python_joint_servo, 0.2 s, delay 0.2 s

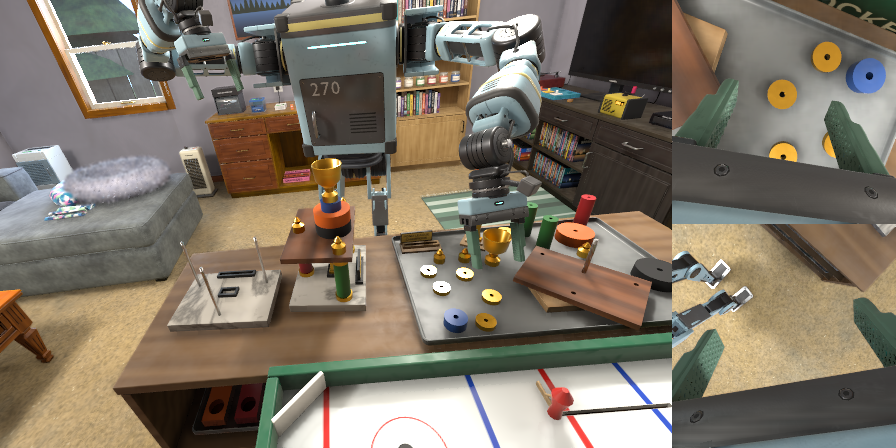R joints 110 66 -67 123 110 -98 0, 362 -266 1200, 13 22 -97, 88 -47 1, 110. L joints 103 38 -121 70 75 -45 -117, 642 358 899, 43 13 -89, 30 -95 0, 74. Torso joints 498. Base. Camera 1165 165 1301, -84 -18 -52, -15 98 -10
right.servo_j([1.914, 1.156, -1.168, 2.153, 1.912, -1.706, -0.009])
right.gripper.move(0.110)
left.servo_j([1.792, 0.659, -2.116, 1.217, 1.308, -0.792, -2.044])
left.gripper.move(0.074)
torso.move(0.498)
base.move(0.000, 0.000, 0.000)

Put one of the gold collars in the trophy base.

left.servo_j([1.672, 0.585, -2.139, 1.074, 1.268, -0.650, -2.051])
left.gripper.move(0.049)
